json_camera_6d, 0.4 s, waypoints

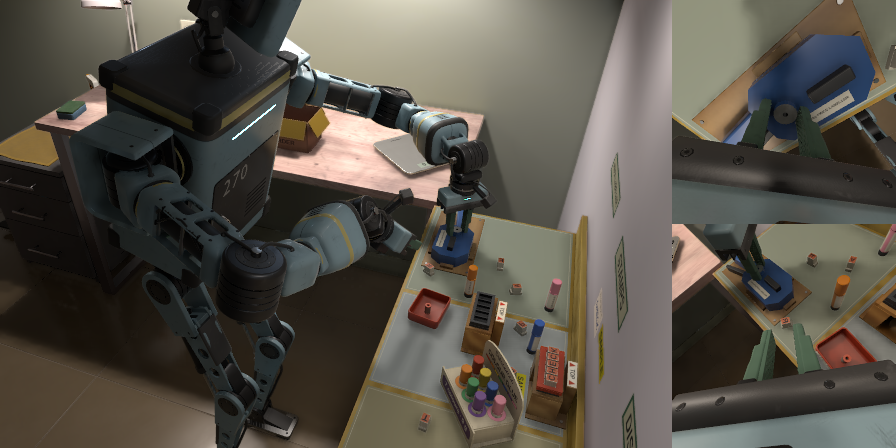R 164 37 1243, 60 25 76, 60 49 -63, 23. L 306 12 1433, 1 80 59, -95 19 -25, 31. Base. Camera 1770, 0 -80 -59
{"right": {"position": [0.164, 0.037, 1.243], "rotation": [0.527, -0.838, -0.143, 0.602, 0.487, -0.632], "gripper": 0.023}, "left": {"position": [0.306, 0.012, 1.433], "rotation": [0.319, 0.562, -0.763, -0.948, 0.195, -0.253], "gripper": 0.031}, "base": [0.000, 0.000, 0.000]}

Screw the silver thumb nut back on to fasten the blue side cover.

{"right": {"position": [0.164, 0.037, 1.244], "rotation": [0.527, -0.837, -0.143, 0.602, 0.487, -0.632], "gripper": 0.023}, "left": {"position": [0.306, 0.013, 1.433], "rotation": [0.315, 0.563, -0.764, -0.949, 0.192, -0.249], "gripper": 0.014}, "base": [0.000, 0.000, 0.000]}
